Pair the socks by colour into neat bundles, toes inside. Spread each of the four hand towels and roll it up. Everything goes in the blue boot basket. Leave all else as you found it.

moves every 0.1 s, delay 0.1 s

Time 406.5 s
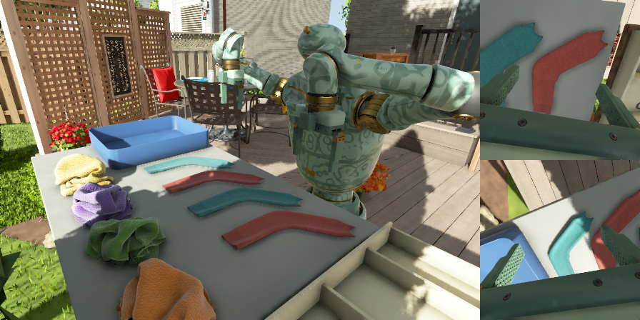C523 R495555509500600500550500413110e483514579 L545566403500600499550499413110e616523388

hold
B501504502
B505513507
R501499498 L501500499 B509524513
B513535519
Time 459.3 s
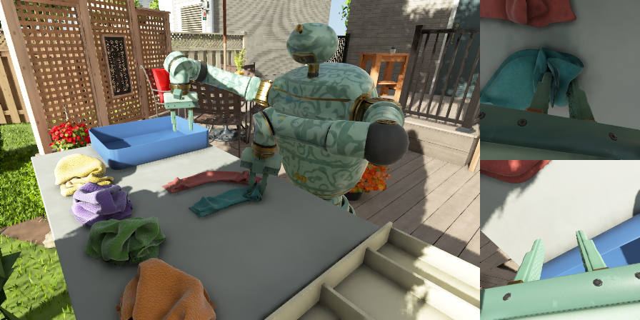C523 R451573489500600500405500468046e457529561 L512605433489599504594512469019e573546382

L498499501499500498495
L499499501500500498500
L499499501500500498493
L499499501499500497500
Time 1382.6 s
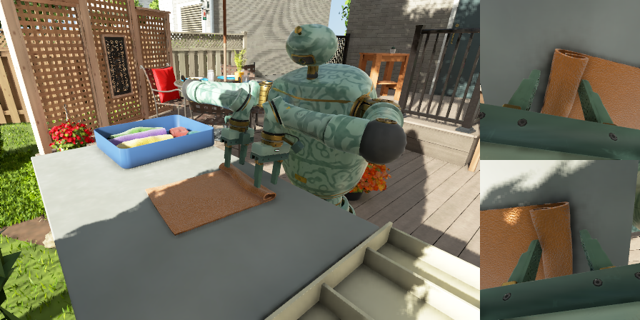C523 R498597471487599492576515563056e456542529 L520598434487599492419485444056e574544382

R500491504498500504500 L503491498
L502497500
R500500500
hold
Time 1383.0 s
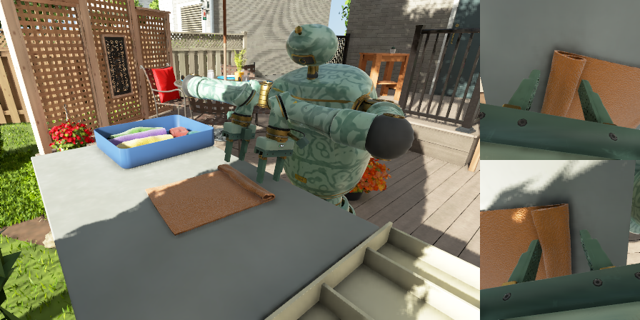C523 R497595472484598490575519563056e456540529 L521595433484598490419482444056e575543381

hold
hold
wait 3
R498508499501500498495 L497510499501500499496
R496517498502500496500 L494519498502500497500e496520500
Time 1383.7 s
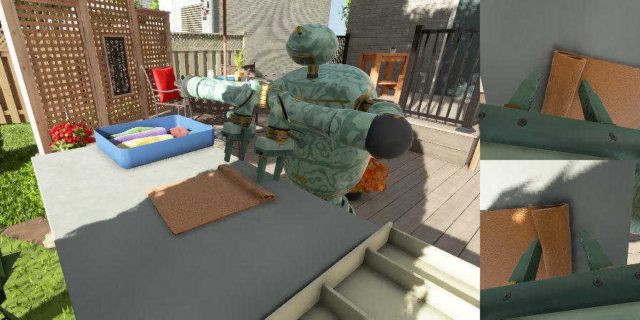C523 R497596472485598491576517563051e456541530 L521597433485598491419482444053e575544381

R497518499 L495519499
R500514500500500499500 L498514500
R501512500 L501512501
R500512500500500500493e500504499 L501511501500501500493
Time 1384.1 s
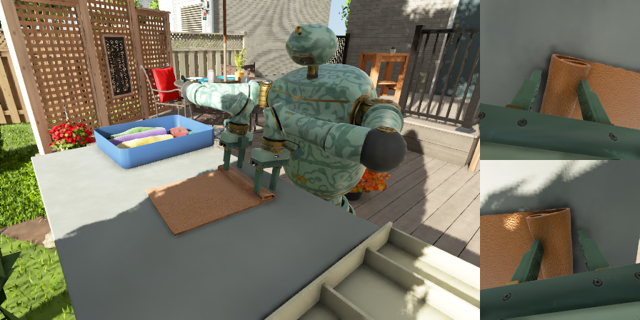C523 R496603471488599492576514563051e455546530 L519605433487599492419485444052e574551381

R499508499499500501500 L499507500499501501500
R498503499499500502494 L498503499499500502493
R497501499499500502500 L497501498499500503500
R498501499499500502493 L498501498499500503492
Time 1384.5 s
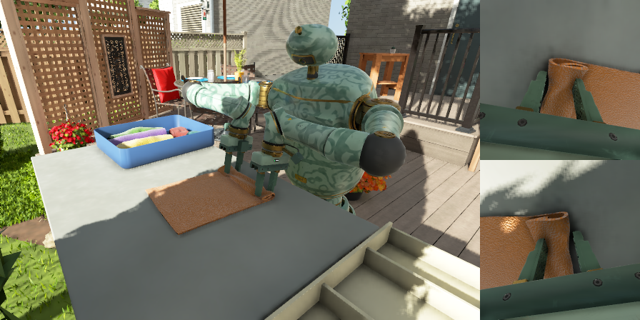C523 R495605471485598491576517563037e455546530 L518606433484598491419482445038e574553381

R498501499498500502500 L497501498498499502500
R498501499498500503494 L498501498498499502494
R497501499 L497500498499500502500
R497500499500500501494 L498500498499500501493
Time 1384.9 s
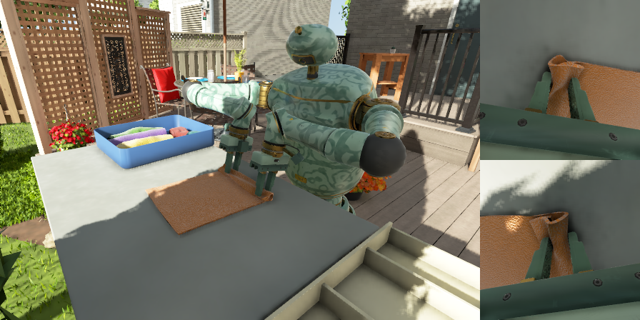C523 R495605470482598488575522563025e455545529 L517606432481597488420478445025e574553381

R497500499500500501500 L498501498499500501500
R497500499499500502493 L498501498499500501493
R498500499 L498500498499500501500
R498501499500500501500 L498500498499500501500
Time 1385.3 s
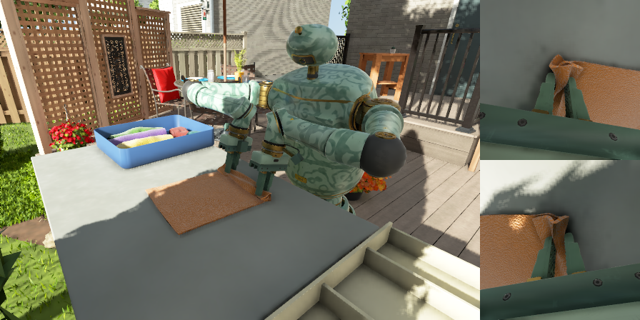C523 R494605469480597487575524562015e455545529 L516606431479597487420476445015e574553381

R498501499 L498501498
hold
R499500500500501500496 L500501499500499500496
R499500500500501500492 L500501499500500500492
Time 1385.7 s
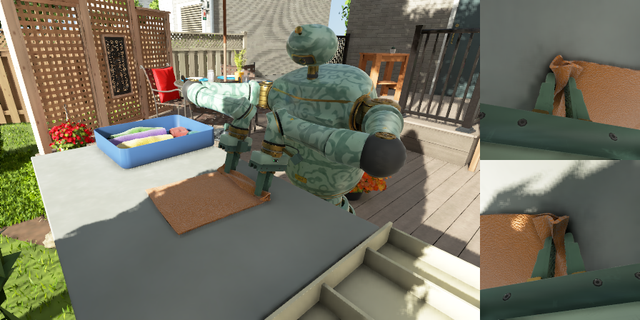C523 R493605469480597487575524562014e456545529 L516606431479597487420475445015e574553381

R499500500500500500504 L500501499500500500500
L500501499500500500497
hold
L500501499500499500496
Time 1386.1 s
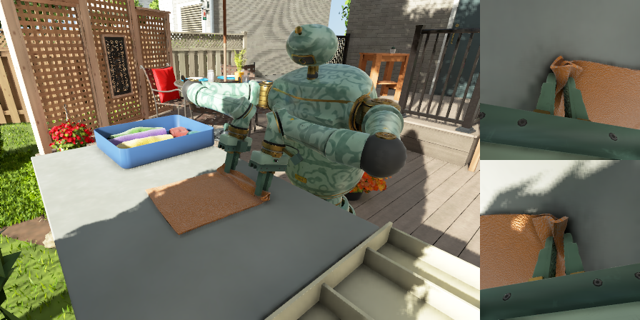C523 R493605469480597487575524562012e455545529 L516606431478597487420475446013e574553381

R499500500500500501490 L500501499500499500490
hold
R499500500500500500497 L500500499500500500494
hold
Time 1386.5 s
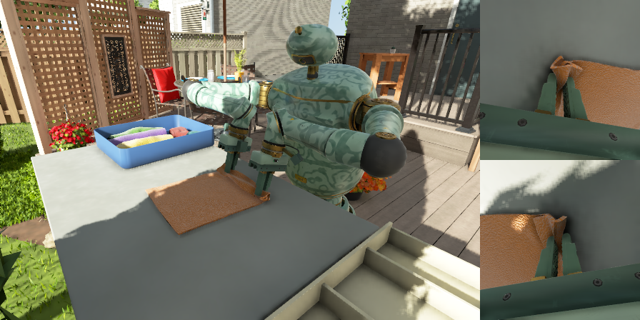C523 R493605469479597487575525562010e455544529 L516606431478597487420474445011e574553381

L500501499
hold
R500500500501500500496
hold
R500501500500500500500
hold
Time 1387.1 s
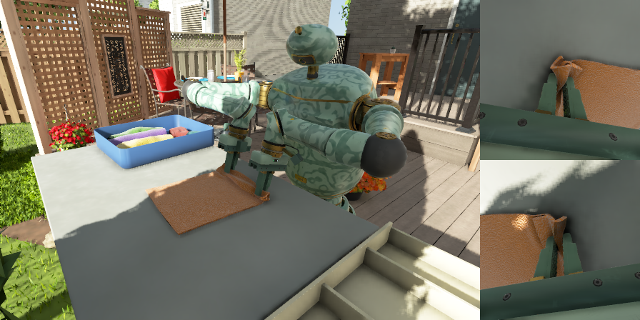C523 R493605469479597487575524562010e456544529 L516606431478597487420474445011e574553381

hold
R503498503503500496500 L503499501502500496500
R506497504505500493500 L506497503504500492500
R505498503 L505498503503500494500e498486501
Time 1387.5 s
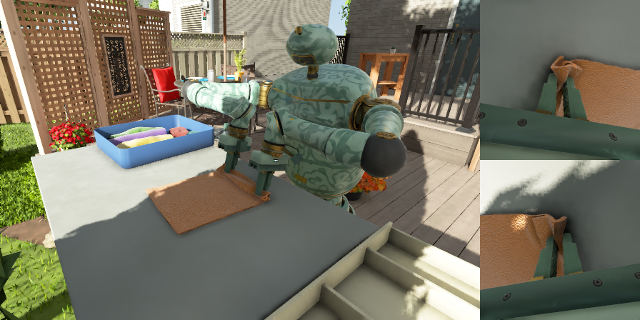C523 R494604470483598489575520563010e455545530 L516605431482598489419478445010e574552381

Le500478501
Le500475502
R501500501501500499500 L501499501501499499500e499477503
R503498503503500496500 L504498503503499496500e500482502
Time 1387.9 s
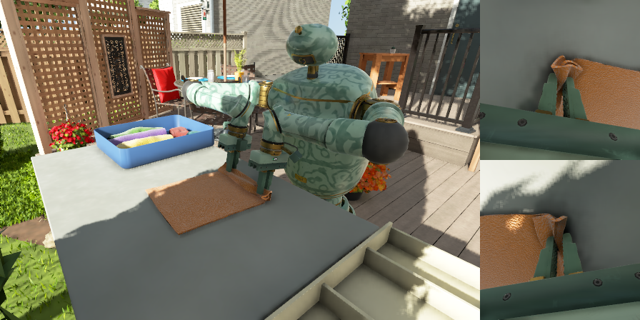C523 R495604470486599491576517563010e455545530 L517605432485598490419482444010e574542382

R506496504505500492500 L507495504505500492500e499490502
R508496505506500490500 L508495505506500490500
R507496505506500489500 L507496505507500489500
R507496505507500489500 L507496504507500488500
